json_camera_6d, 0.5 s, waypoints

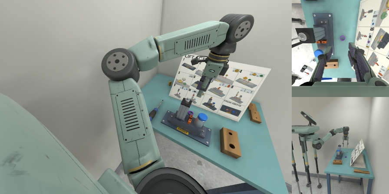R 265 -32 466, -1 74 67, 53 -57 63, 47. Base. Camera 484, 0 -73 -68
{"arm": {"position": [0.265, -0.032, 0.466], "rotation": [-0.847, -0.362, 0.388, 0.531, -0.569, 0.628], "gripper": 0.047}, "base": [0.000, 0.000, 0.000]}

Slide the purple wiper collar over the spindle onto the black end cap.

{"arm": {"position": [0.275, 0.065, 0.565], "rotation": [-0.848, -0.362, 0.388, 0.531, -0.576, 0.622], "gripper": 0.047}, "base": [0.000, 0.000, 0.000]}
